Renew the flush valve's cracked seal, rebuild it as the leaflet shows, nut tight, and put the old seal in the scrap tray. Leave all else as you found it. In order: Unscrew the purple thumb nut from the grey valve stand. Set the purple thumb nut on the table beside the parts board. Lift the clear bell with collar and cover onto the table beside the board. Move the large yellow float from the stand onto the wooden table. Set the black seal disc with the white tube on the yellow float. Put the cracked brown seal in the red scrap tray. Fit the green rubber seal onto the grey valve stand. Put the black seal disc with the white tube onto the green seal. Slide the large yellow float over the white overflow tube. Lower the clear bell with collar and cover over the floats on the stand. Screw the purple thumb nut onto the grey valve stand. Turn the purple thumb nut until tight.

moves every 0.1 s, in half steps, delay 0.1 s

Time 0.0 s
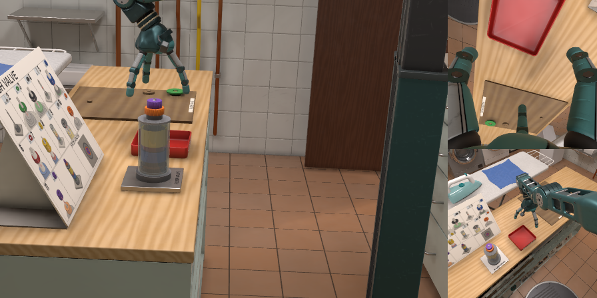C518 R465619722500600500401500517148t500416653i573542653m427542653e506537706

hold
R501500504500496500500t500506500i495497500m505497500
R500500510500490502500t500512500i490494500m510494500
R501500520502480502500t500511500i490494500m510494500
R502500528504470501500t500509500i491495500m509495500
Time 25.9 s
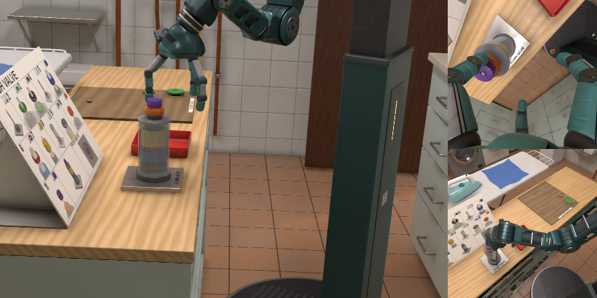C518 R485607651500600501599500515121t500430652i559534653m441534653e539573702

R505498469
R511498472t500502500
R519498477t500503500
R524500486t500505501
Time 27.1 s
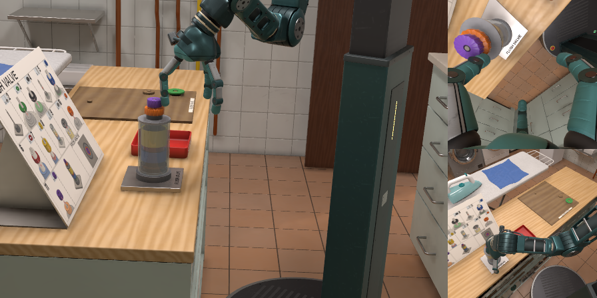C518 R494607647500600500599500517118t500435653i559534653m441534653e543574702

R480502521t500496500
R474500515t500495500
R471498506t500494499
R467498496t500492499
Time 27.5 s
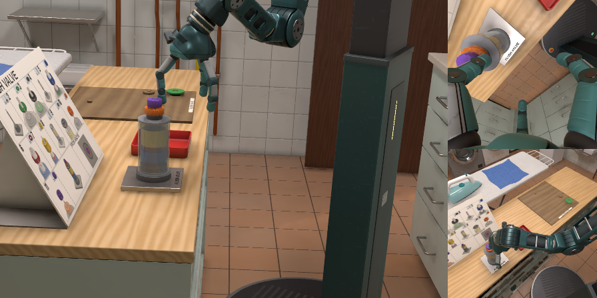C518 R491607652500600500599500516116t500437653i559534653m441534653e543575705

R470498485
R474498476t500492499
R483500468t500494499
R494500466t500497499
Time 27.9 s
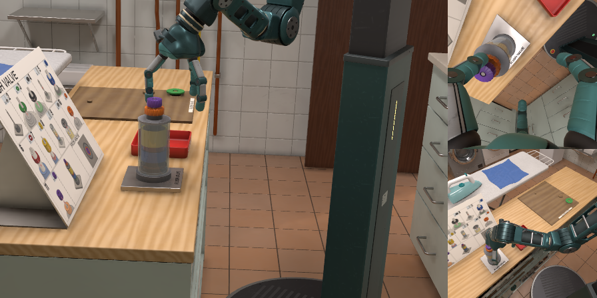C518 R485607651500600501599500515121t500430653i559534653m441534653e539573702

R499498479t500500499
Rt500502500
Rt500503500
Rt500504501
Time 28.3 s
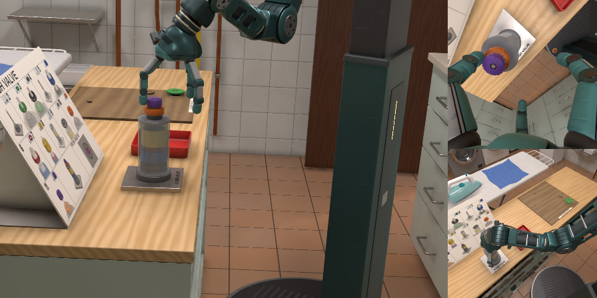C518 R484607646500600500599500516123t500427651i559534653m441534653e538572699

R502500499t500504501
R507500489t500505501
R514500480
R522500478t500506501
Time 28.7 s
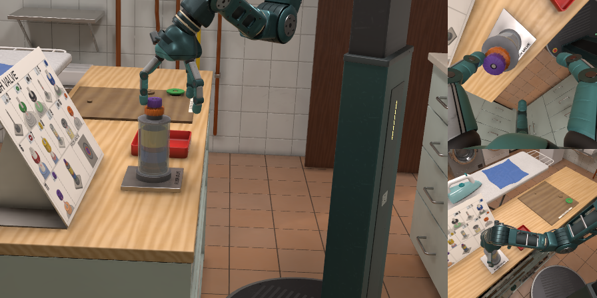C518 R484607645500600500599500516122t500428652i559534653m441534653e538571699

R528500484t500507501
R531500493
R533500504t500508501
R530502515t500508501
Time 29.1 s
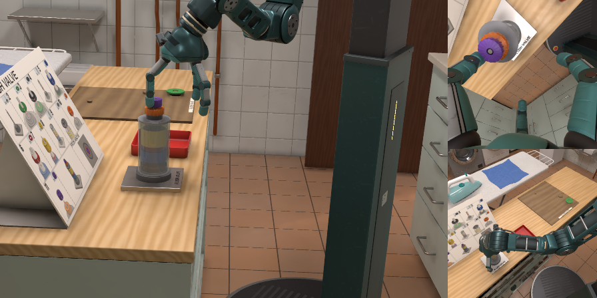C518 R488607642500600500599500516122t500429652i559534653m441534653e540571697

R523502523
R516500530
R506500534t500501500
R496500533t500499500
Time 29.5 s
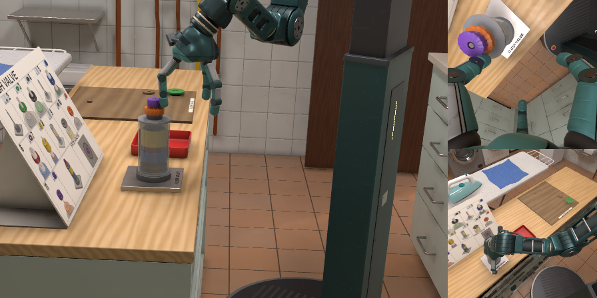C518 R494607645500600500599500517117t500436653i559534653m441534653e543573701

R489500528t500497500
R483500522t500495500
R476500514t500495499
R471500506t500494499
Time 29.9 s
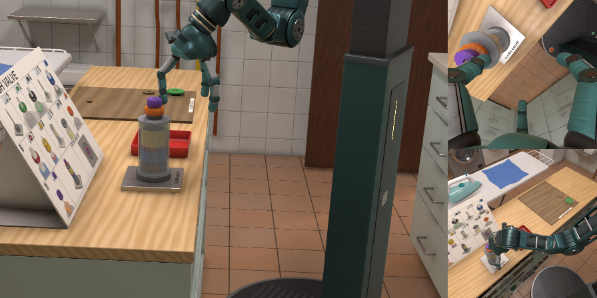C518 R492607651500600500599500516117t500437653i559534653m441534653e543575704

R468500498t500492499
R470500485t500492499
R474498476t500492499
R483498468
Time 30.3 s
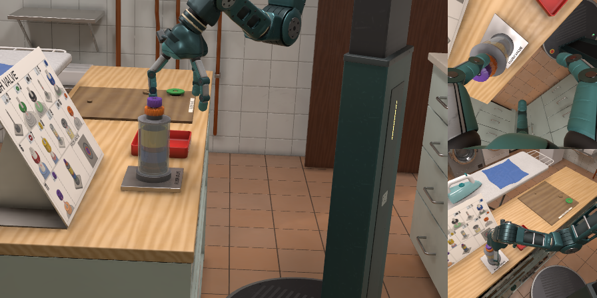C518 R486607652500600501599500515119t500433653i559534653m441534653e540574703

R494500466
R505500469
R512498474t500502500
R520498479t500503500
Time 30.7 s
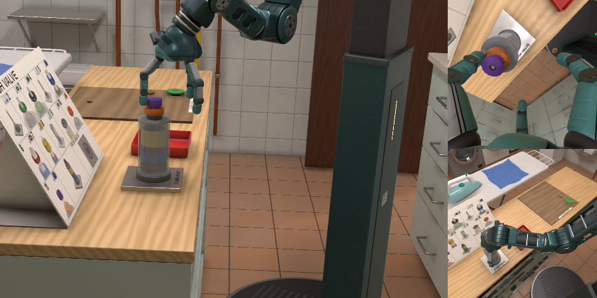C518 R484607645500600501599500516123t500426652i559534653m441534653e538571699

R524500486t500504501
R528500493t500506501
R532500502t500507501
R529500513t500508501
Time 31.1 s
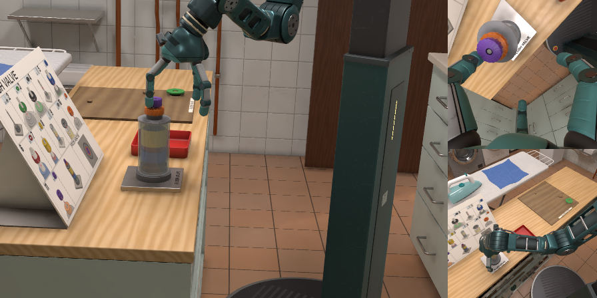C518 R489607642500600500599500516123t500426652i559534653m441534653e540571697

R523500523t500508501
R517500532
R507502535
R496500533t500499500
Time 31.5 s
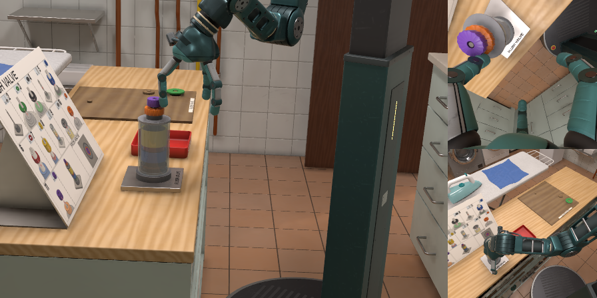C518 R494607645500600500599500517118t500435653i559534653m441534653e543573701

R487500529t500497500
R480500521t500496500
R474500515t500495500
R471500506t500494500
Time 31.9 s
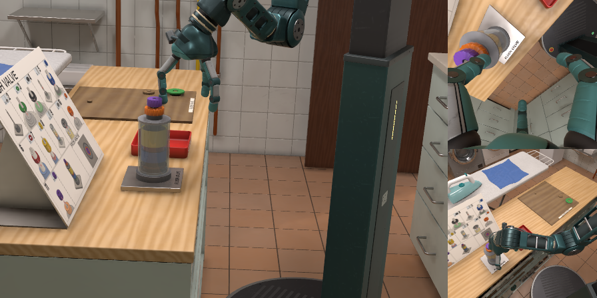C518 R492607651500600500599500516117t500436653i559534653m441534653e543575704

R467500496t500492499
R470500485
R475500478t500493499
R483498468t500495499
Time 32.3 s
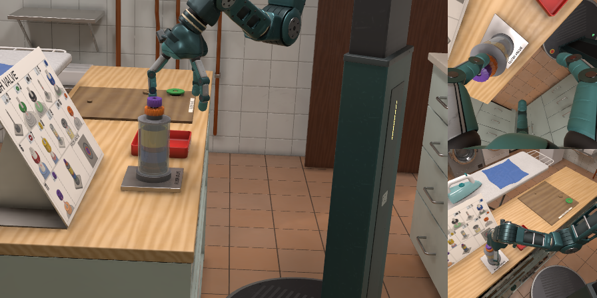C518 R486607652500600501599500515119t500432653i559534653m441534653e540574703

R493498465
R504498467
R512500474t500502500
R520500479t500503500
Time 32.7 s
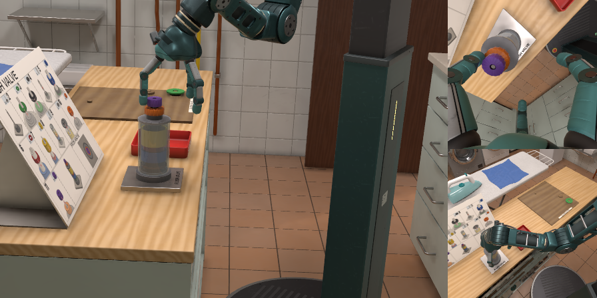C518 R484607645500600500599500516123t500427652i559534653m441534653e538571699

R524500486t500504500
R527500495t500505501
R530500503t500506501
R529500513t500507501
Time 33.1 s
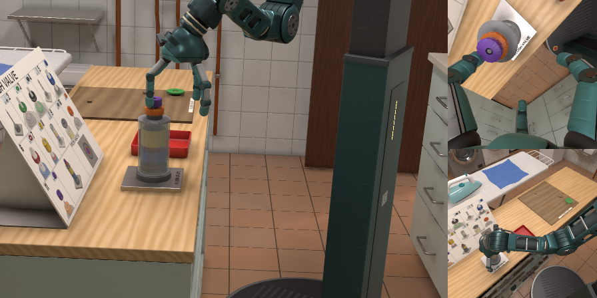C518 R489607642500600500599500516123t500427651i559534653m441534653e540571697

R526500524t500508501
R517500532t500506501
R505500536
R493500532t500499500
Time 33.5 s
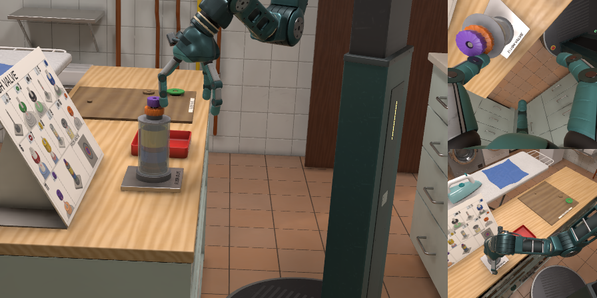C518 R494607645500600500599500517118t500435652i559534653m441534653e543573701

R487500529t500498500
R480500521t500496500
R476500514t500495500
R471500506t500494499
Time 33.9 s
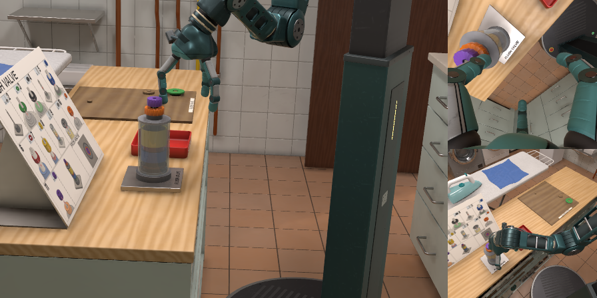C518 R492607651500600500599500516117t500437653i559534653m441534653e543575704

R467500496t500493499
R470500485t500492499
R475498478
R483498468t500495499
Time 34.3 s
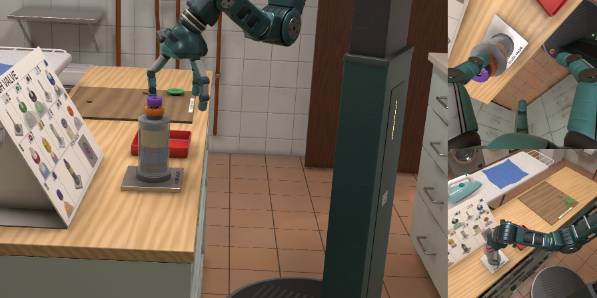C518 R486607652500600501599500515119t500432653i559534653m441534653e540574703

R493500465
R505500469
R512498474t500502500
R520498479t500504501
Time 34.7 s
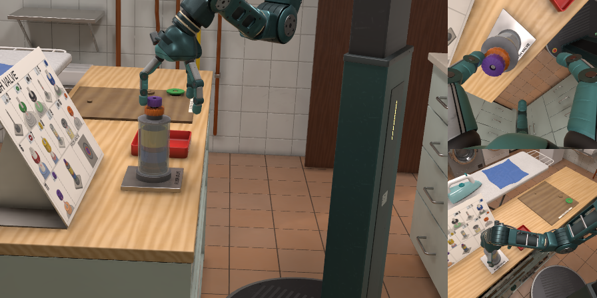C518 R484607645500600500599500516123t500426652i559534653m441534653e538571699

R524500486t500505501
R529502494t500506501
R530500503t500506501
R530500515t500507501
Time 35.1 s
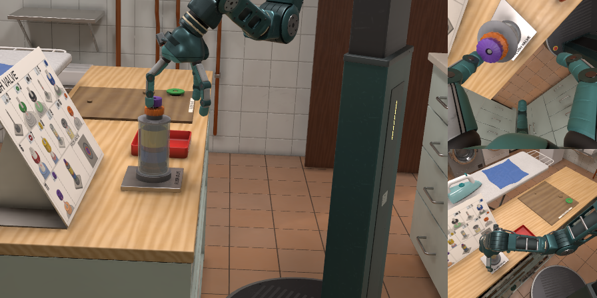C518 R489607642500600500599500516123t500427652i559534653m441534653e540571697

R523500523t500506501
R515500529
R504500530t500500499
R494502529t500498500
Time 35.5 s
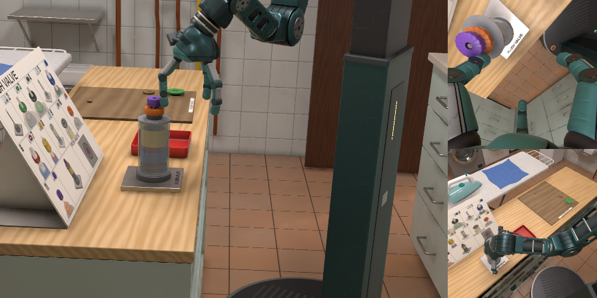C518 R494607645500600500599500516118t500435653i559534653m441534653e543573701

R489502528t500496500
R481500523t500494500
R474500515
R470500504t500495499
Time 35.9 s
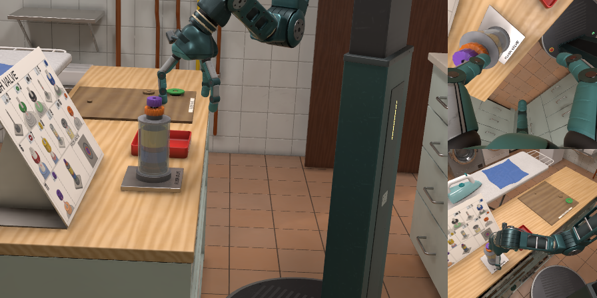C518 R492607651500600500599500516118t500435653i559534653m441534653e543575704

R469500495t500495499
R475500485
R481500479
R488498472
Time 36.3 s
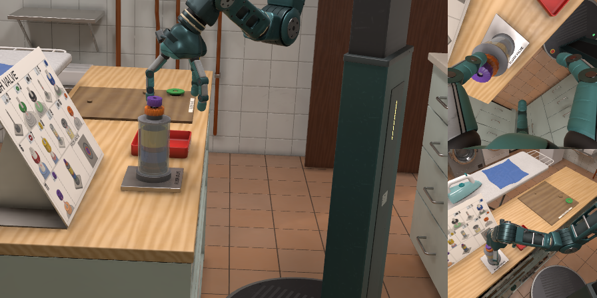C518 R486607651500600500599500515122t500429652i559534653m441534653e540574703

R495498473t500502500
R499500482t500503500
Rt500504501
Rt500504501
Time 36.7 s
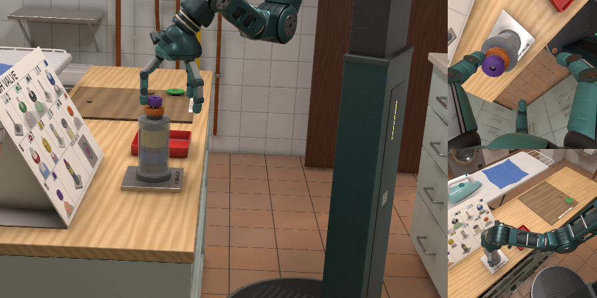C518 R484607646500600500599500516122t500428652i559534653m441534653e538572699

Rt500505501
R500498500
R490498499t500505501
R479498496t500505501
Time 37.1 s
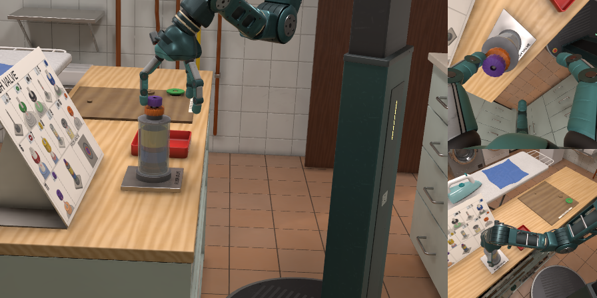C518 R484607646500600500599500516121t500429652i559534653m441534653e538572699

R459498494t500504500
R447496492t500500499
R449496493t500498500
R465498495
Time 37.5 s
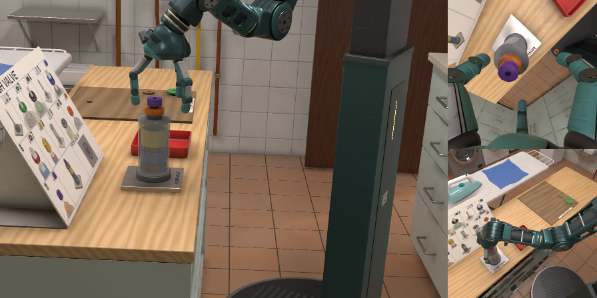C518 R477607645500600500599500516118t500434653i559534653m441534653e533569696

R483498499
hold
hold
hold
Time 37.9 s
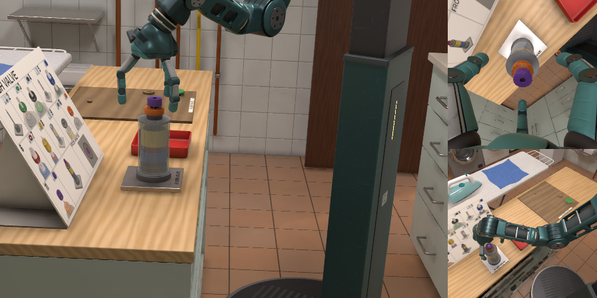C518 R472606644500600500599500516120t500432653i559534653m441534653e530567695

Rt500503500i498499500m502499500
Rt500509500i493496500m507496500
Rt500512500i490494500m510494500
R500500500i490494500m510494500
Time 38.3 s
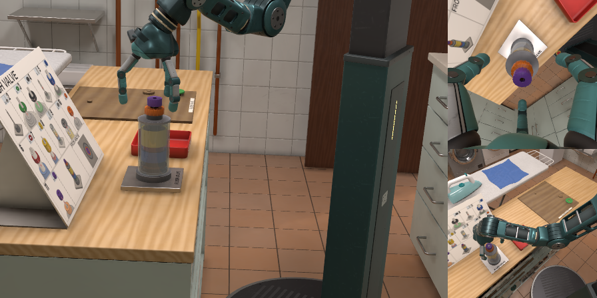C518 R472606644500600500599500516113t500436653i557533653m443533653e531567695

Ri490494500m510494500
Rt500503500i490494500m510494500
Rt500504500i490494500m510494500
Rt500507500i490494500m510494500
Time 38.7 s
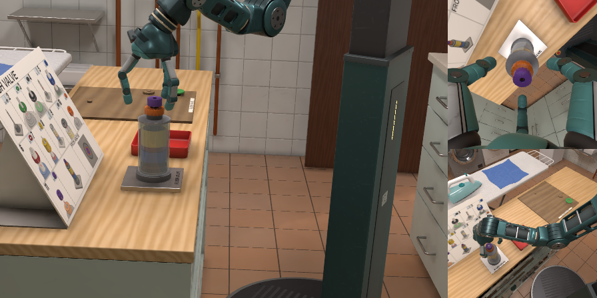C518 R472606644500600500599500516088t500445653i544525653m456525653e530567695

Rt500509500i490494500m510494500
Rt500512500i489494500m511494500
Rt500512500i489494500m511494500
Rt500513500i489494500m511494500
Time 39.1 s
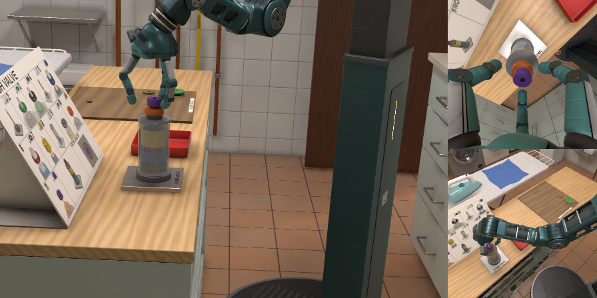C518 R472606644500600500599500516062t500455653i532518653m468518653e530567695

Rt500513500i489494500m511494500
Rt500513500i489494500m511494500
Rt500513500i489494500m510494500
Rt500513499i499500499m501500499
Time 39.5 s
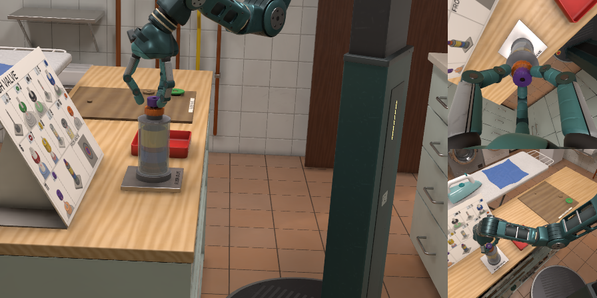C518 R472606644500600500599500516032t500472653i519511653m480511653e530567695

Rt500502498i495497497m505497497
Rt500504496i488493493m512493493
Rt500509495i482490491m519490491
Rt500512495i481489490m520489490
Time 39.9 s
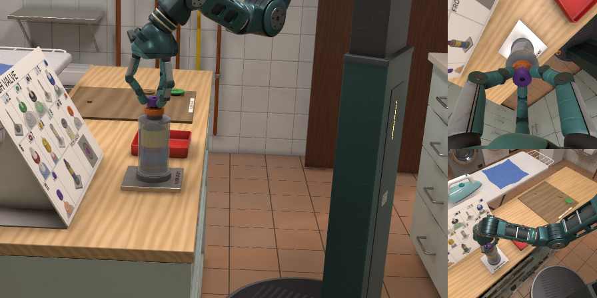C518 R472606644500600500599500516027t500477652i518511653m481511653e530567695

hold
R500498500m519490490
R500496500
R500494500
